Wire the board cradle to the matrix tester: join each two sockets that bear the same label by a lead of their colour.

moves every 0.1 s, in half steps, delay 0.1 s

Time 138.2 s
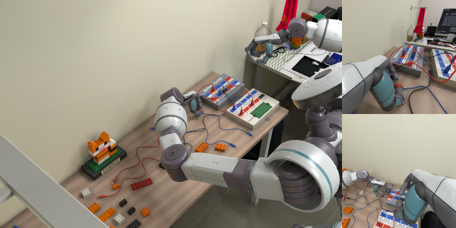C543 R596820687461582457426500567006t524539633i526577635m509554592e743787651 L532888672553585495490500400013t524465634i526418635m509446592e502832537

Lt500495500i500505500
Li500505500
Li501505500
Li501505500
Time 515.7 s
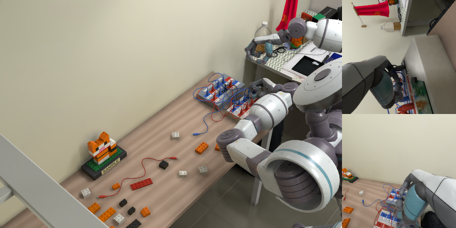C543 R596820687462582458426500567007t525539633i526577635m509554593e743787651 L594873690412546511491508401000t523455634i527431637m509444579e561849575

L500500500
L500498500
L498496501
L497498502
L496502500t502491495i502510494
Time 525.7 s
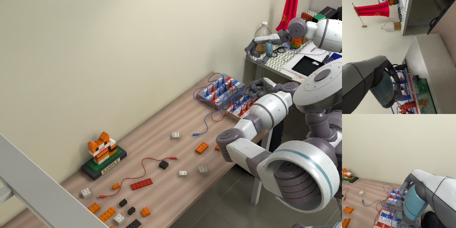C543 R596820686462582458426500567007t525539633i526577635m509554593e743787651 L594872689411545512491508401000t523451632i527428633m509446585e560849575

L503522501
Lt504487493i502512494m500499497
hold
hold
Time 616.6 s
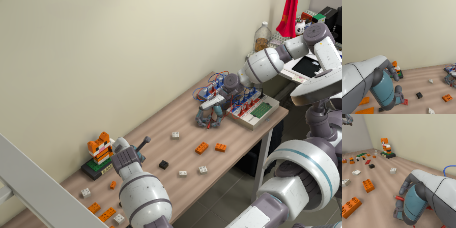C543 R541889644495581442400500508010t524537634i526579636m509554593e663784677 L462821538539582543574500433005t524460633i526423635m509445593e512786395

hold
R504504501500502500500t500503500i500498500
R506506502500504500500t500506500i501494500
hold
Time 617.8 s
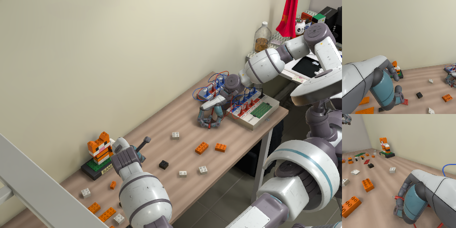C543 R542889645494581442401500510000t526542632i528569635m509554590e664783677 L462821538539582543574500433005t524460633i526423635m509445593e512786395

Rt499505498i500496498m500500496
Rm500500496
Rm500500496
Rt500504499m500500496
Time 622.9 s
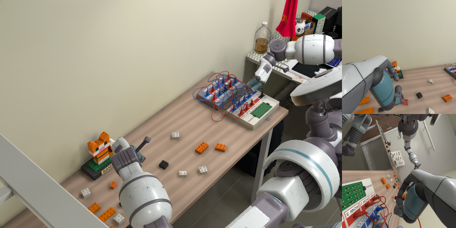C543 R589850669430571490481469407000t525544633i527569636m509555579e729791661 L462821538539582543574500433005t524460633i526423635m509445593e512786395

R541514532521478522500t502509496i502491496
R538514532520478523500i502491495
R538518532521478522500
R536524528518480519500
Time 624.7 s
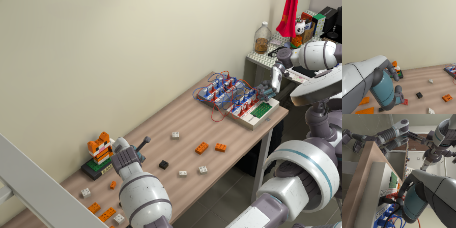C543 R603870680416552485513493401000t526544633i528569636m509555579e728794661 L462821538539582543574500433005t524460633i526423635m509445593e512787395

R505506507501500511500
R505512507501500511500t499505498i501494497
R505514504500500510500
R502514501
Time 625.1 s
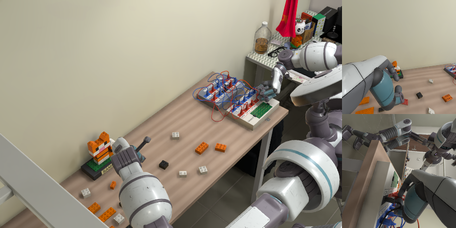C543 R604871682412546486513495401000t524544633i528568636m509555579e728795661 L462820538539582543574500433005t524460633i526423635m509445593e512786395

R500510500
R500506500t501506497i501493496
Rt501507497i501492496
Rt501508496i501491495
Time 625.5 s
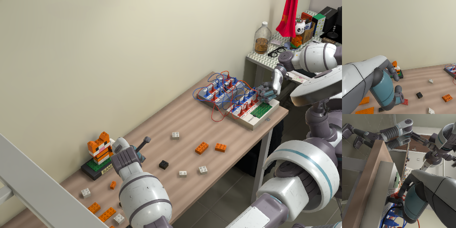C543 R604872682412545486514495401000t524544633i528568636m509555579e728795661 L461821538539582543574500433005t524460633i526423635m509445593e512786395

Rt502509496
Rt502510495i502490494
hold
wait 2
Rt502512495i503488493
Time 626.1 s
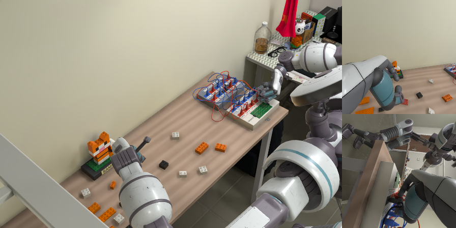C543 R604872682412545486514495401000t524544633i527568636m509555579e728795661 L462821538539582543574500433005t524460633i526423635m509445593e512787395

Rt502515493i503485491
R500504500t503516492i503484490
Ri501483490
R500508500t503516492
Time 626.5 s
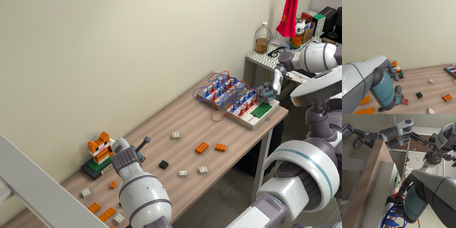C543 R604873682412545486514495401000t523545633i527568637m509555579e728795662 L462821538539582543574500433005t524460633i526423635m509445593e512787395

R500510500
R502510501
R502508501
hold
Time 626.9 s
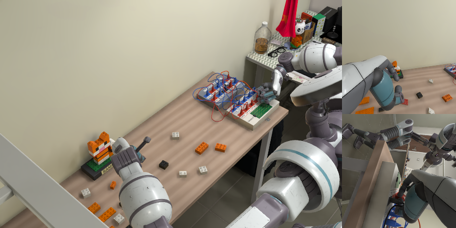C543 R604874682412545486514495401000t523545634i528568637m509555579e727795662 L461821538539582543574500433005t524460633i526423635m509445593e512786395

hold
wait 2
R500508503
R500514503
R500520503
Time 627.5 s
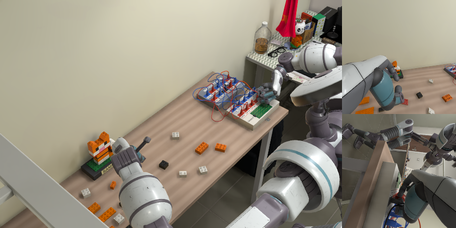C543 R604874682412545486514495401000t523545634i528569637m509555579e727795662 L462821537539582543574500433005t524460633i526423635m509445593e512786395

R502522504
R501522506
R501522506
hold
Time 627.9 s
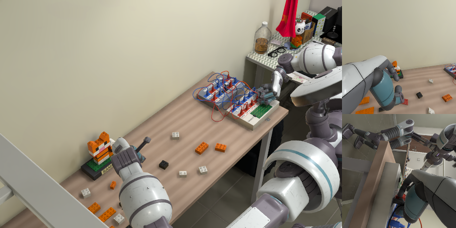C543 R604876682412545485514495401000t521545633i528569637m509555579e726796662 L462820537539582543574500433005t524460633i526423635m509445593e512786395

hold
R500518503
hold
R500514503
R499506502
R500496500
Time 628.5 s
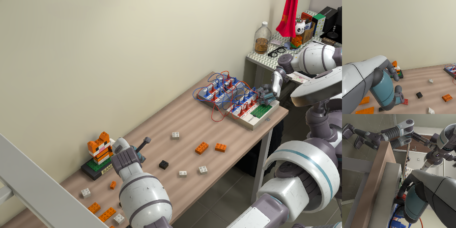C543 R605876682412545486514495401000t520545633i528569637m509555579e726796662 L462821537539582543574500433005t524460633i526423635m509445593e512787395

R500494500t505511495i502488492m500500503
Rt504501498i500500496m500498508
Rt503495500i499508498m500499509
R500498500t502494501i498509499m500500508
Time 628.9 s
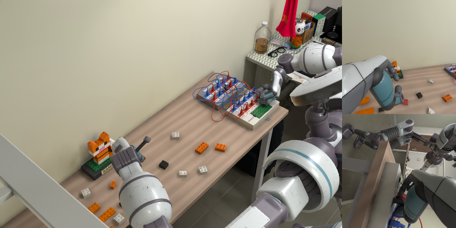C543 R604875682412545486514495401000t524544632i528571635m509554586e727796662 L461820538539582543574500433005t524460633i526423635m509445593e512787395

Rt501494501m499501507
Rt501496500i499502500
Rm500500502
Rt500501500
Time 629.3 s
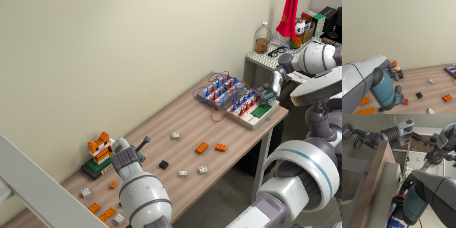C543 R604875682412545486514495401008t525538633i526578635m509554593e727796662 L462820538539582543574500433005t524460633i526423635m509445593e512787395

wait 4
Rt499500500
hold
hold
R500496500 L496506502499498502500t500504500i499496500
R502490501 L488516506495494503500t500508501i499493500
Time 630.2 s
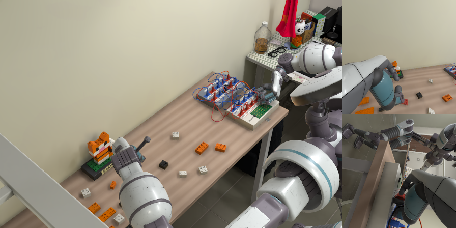C543 R604875682412545485514495401007t524539633i526578635m509554593e727796662 L461821538538582543575500433007t524461633i526422635m509445593e512787395

R504482501 L476532511491490505500t500508500i499492500
R512476501 L464544517487488507500
R518470504 L454554523483486509500
R526466505 L449558526481482511500
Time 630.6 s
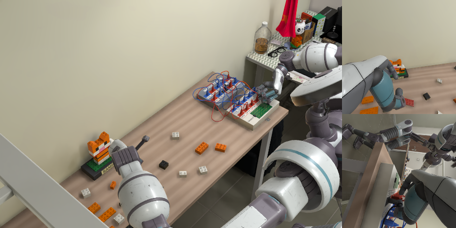C543 R607870682412545486513495401007t524539633i526578635m509554593e730795660 L454829541531587538580498440018t524469633i525414635m509445593e507792400

R531462506 L444562530480480512500
R533458506499502502500 L441566530477480513500e460542558
R529456505496506502500 L445568528477480513500
R523458503493512502500 L449566526479480514500
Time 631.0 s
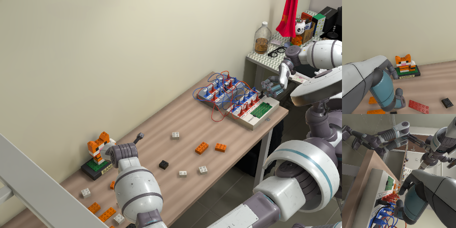C543 R613861684411545487511494401007t524539633i526578635m509554593e737792656 L442843546519594528587496452018t524469633i525414635m509445593e499801412

R516466500488520503500 L456572524479482514500
R508472499483526505500 L460572522479482514500
R502480497481530505500 L467578520480482512500
R498484496479532507500 L474582517480482512500
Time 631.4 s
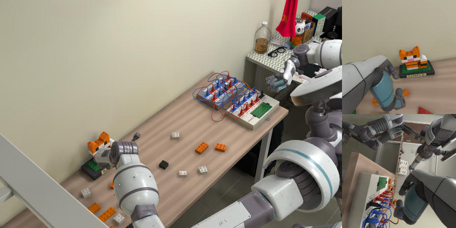C543 R615855684409542498494483402007t524539633i526578635m509554593e745791650 L433859550509598516593498464018t524469633i525414635m509445593e494810423

R499484494479532507500 L480580512484486510500
R498484496478532506500e535502469 L488570509488490509500e491526531
R498482496476532504500 L495558503493494505500e495516519
R498482496476530504500 L499544502
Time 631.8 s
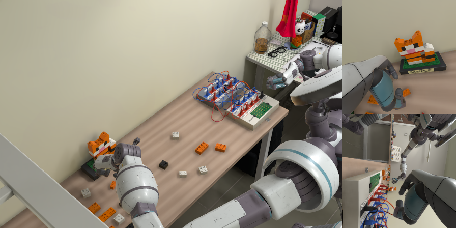C543 R614852684409540513472467410007t524539633i526578635m509554593e752791644 L429873552503600508596500471018t524469633i525414635m509445593e492816430

R498484496478528503500 L500530500499500502500
R495484496478528503500 L501520498
R495482496475528503500
R497482498473528502500
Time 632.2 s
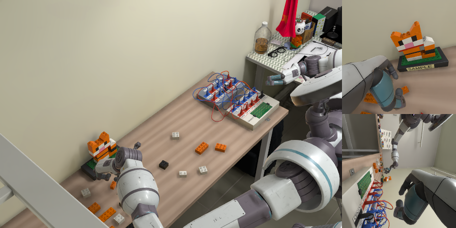C543 R614848684413542525456452424007t524539633i526578635m509554593e757790638 L429878552502600507596500471018t524469633i525414635m509445593e492818430

R496480499473528502500
R493480499473528502500
R491480498473526499500
R491480498473526499500
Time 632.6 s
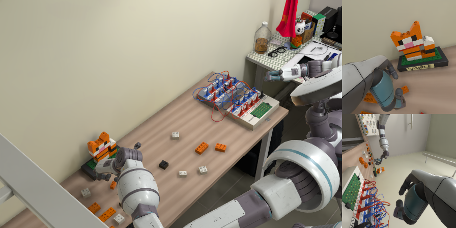C543 R612844684419548533442439446007t524539633i526578635m509554593e761790633 L429878552502600507596500471018t524469633i525414635m509445593e492818430

R491478498472526501500e517510478
R493480499470524499500e516512480
R492478501468522498500
R489478501468522498500
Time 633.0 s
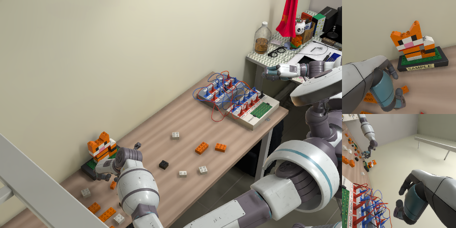C543 R611840684425556535434430471007t524539633i526578635m509554593e764791629 L429878552502600507596500471018t524469633i525414635m509445593e492817430

R489478501470522497500
R489478501470522497500
R489478501470520497500
R488480503470518497500
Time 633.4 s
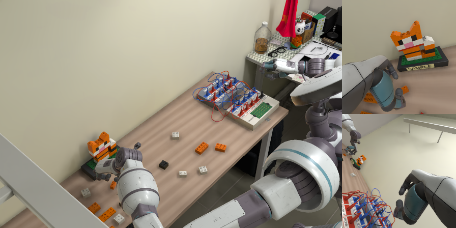C543 R608836684432566532430429499007t524539633i526578635m509554593e765793628 L429878552502600507596500471018t524469633i525414635m509445593e492817430

R488480506468516495500
R486480505468516495500
R483478505468514492500
R485478506466514491500
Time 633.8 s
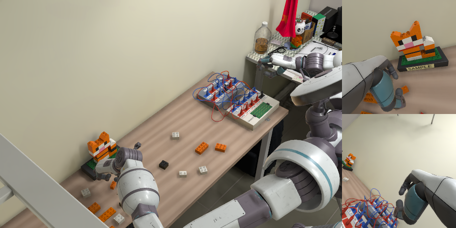C543 R606832685438575522429434523007t524539633i526578635m509554593e764792630 L429878552502600507596500471018t524469633i525414635m509445593e492818430

R484480508466512491500
R483478509465512493500
R483480509465510490500
R482482506465508490500
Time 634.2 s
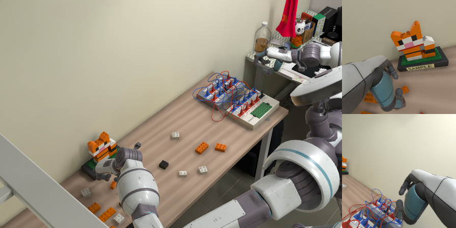C543 R602828686444583506428448545007t524539633i526578635m509554593e759788636 L429878552502600507596500471018t524469633i525414635m509445593e492817430

R482482506466506488500
R484482508466506488500
R485484509466506488500
R487486507467504487500
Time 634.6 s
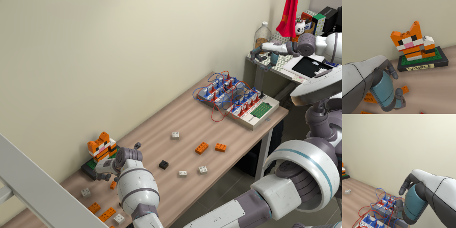C543 R599825686451586487427467559007t524539633i526578635m509554593e753787642 L429878552502600507596500471018t524469633i525414635m509445593e492817430

R487484507467502487500
R487484507467502487500
R487486507469502488500
R489488507473502489500
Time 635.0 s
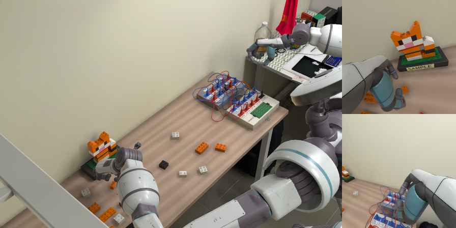C543 R597822687458584466426489566007t524539633i526578635m509554593e746787649 L429878552502600507596500471018t524469633i525414635m509445593e492817430

R493490505479500491500
R496494502487500495500
L500500500
hold
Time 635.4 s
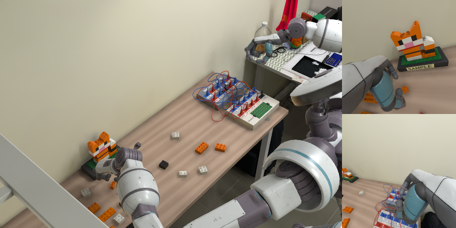C543 R596821687462582457425500567007t524539633i526578635m509554593e743787652 L429878552502600507596500471018t524469633i525414635m509445593e492817430

hold
L502506501
L504514501
L509524502
L510530500
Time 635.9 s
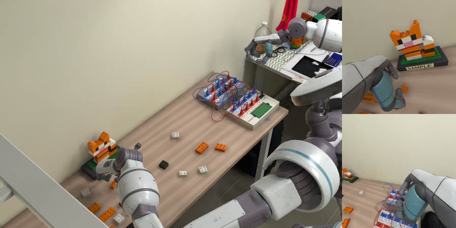C543 R596821687462582458425500567007t524539633i526578635m509554593e743787651 L430880552502600507596500471018t524469633i525414635m509445593e492818430

L507530501
L504526501
L503522500
L500520500
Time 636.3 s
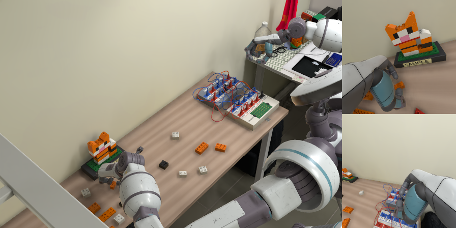C543 R596820687461582458425499567007t524539633i526578635m509554593e743787651 L432886552502600507596500471018t524469633i525414635m509445593e493821431

L500514500
L500510500
hold
hold
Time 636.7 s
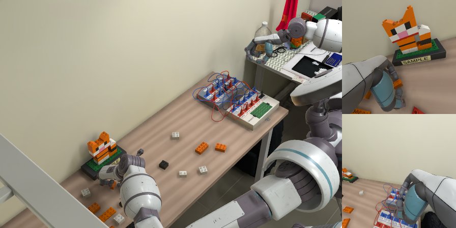C543 R596820687461582458425499567007t524539633i526578635m509554593e743787651 L432889552502600507596500471018t524469633i525414635m509445593e493822431

Lt500499500i500502500
Lt500495500i500505500
hold
Li500505500
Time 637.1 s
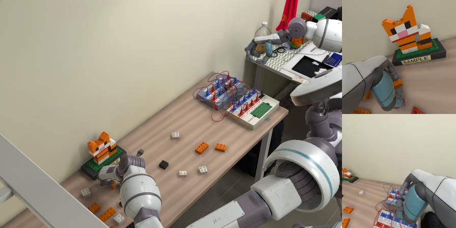C543 R596820687461582458425499567007t524539633i526578635m509554593e743787651 L432889552502600507596500471013t524465633i526418635m509445593e493822431

Li500505500
Li500505500
Lt500498500i500505500
Lt500497500i500505500
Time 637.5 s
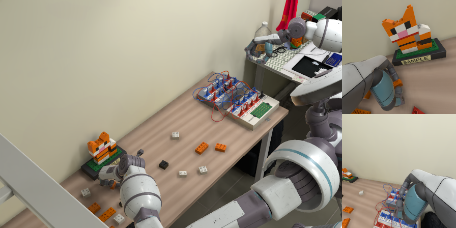C543 R596820687461582458425499567007t524539633i526578635m509554593e743787651 L432889552502600507596500471008t524463633i526424635m509445593e493822431

Lt500497500i500505500
Lt500496500i500505500
Lt500501500i500501500
Lt501499499i501502498m500500499
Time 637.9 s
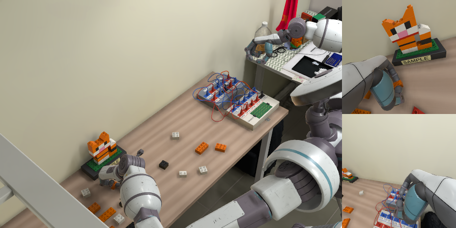C543 R596820687461582458425499567007t524539633i526578635m509554593e743787651 L432889552502600507596500471004t524461633i527428636m509445593e493821431

L500502500t501497498i501504497m500501496
Lt501495498
Lm500500496
Lt501494498i501505498m500500496
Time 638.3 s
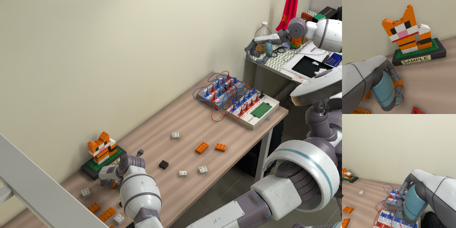C543 R596820687461582458425499567007t524539633i526578635m509554593e743787651 L432889552502600507596500471003t524460632i527429635m509446589e493822431

Lm500500496
Lt500495499m500500496
Lm500500496
hold
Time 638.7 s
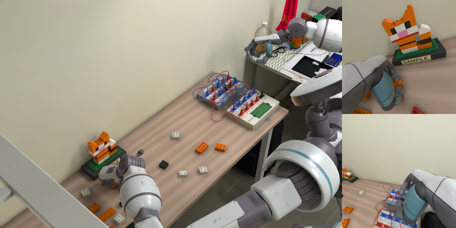C543 R596820687461582458425499567007t524539633i526578635m509554593e743787651 L432889552502600507596500471002t524460632i527429635m509446583e493822431

Lm500500496
hold
hold
Lm500498499
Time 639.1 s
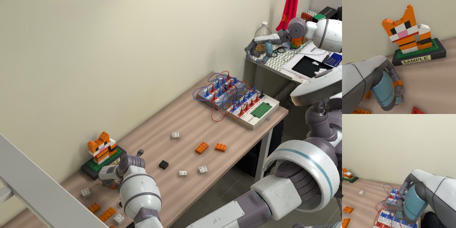C543 R596820687461582458425499567007t524539633i526578635m509554593e743787651 L432889552502600507596500471003t524460633i527429635m509444579e493822431

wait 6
L500494500
L500488500
L500486500
L500488500
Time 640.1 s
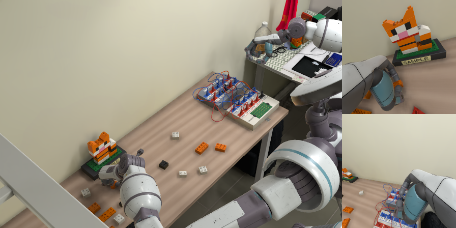C543 R596820687461582458425499567007t524539633i526578635m509554593e743787651 L432887552502600507596500471003t524460633i527429635m509444579e493821431

hold
hold
hold
L501500498500508500500
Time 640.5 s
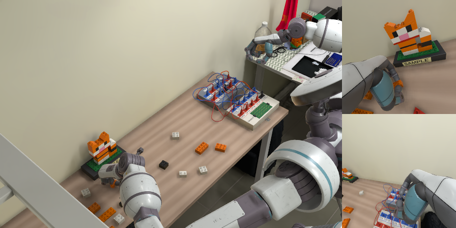C543 R596820687461582458425499567007t524539633i526578635m509554593e743787651 L431886552502600507596500471003t524460633i527429635m509444579e493821431

L503500500500518500500
L504500498500528500500
L504500498500536500500
L504500498500540500500e502478481
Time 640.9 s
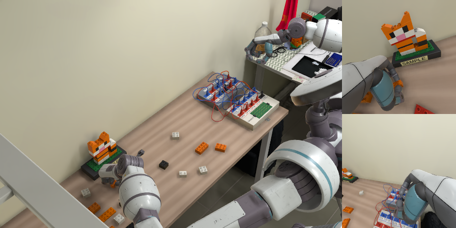C543 R596820687461582458425499567007t524539633i526578635m509554593e743787651 L432886552503600506590500457003t524460633i527429635m509444579e494819428

L504500498500540500500
L504498498501540498500
L507500498501540498500
L505500497501538498500
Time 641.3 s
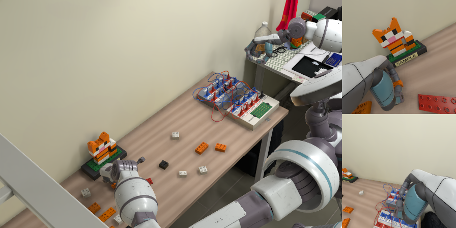C543 R596820687461582458425499567007t524539633i526578635m509554593e743787651 L433886551505600505574500433003t524460633i527429635m509444579e494816425

L504502498500536500500
L503506500502528501500
L503510500501516498500
L501512498501506498500
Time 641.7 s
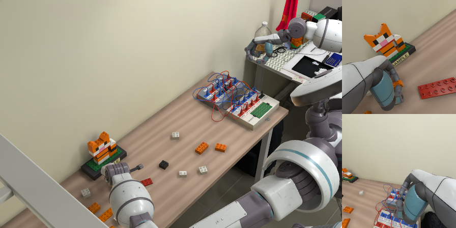C543 R596820687461582458425499567007t524539633i526578635m509554593e743788651 L434887551505600504557500418003t524460633i527429635m509444579e494815425

L500510500
hold
L500502500t501497499i500504498
Lt500499500i500501500
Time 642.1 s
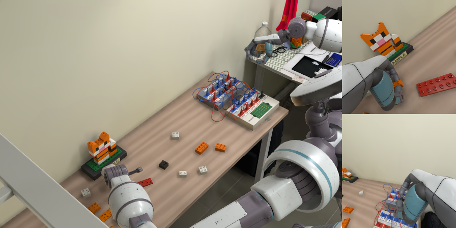C543 R596820687461582458425499567007t524539633i526578635m509554593e743787651 L434889551506600504555500417003t524460633i527429635m509444579e494816425

Lt500501500i500499500
hold
Lt500501500i500499500
Lt500501500i500499500
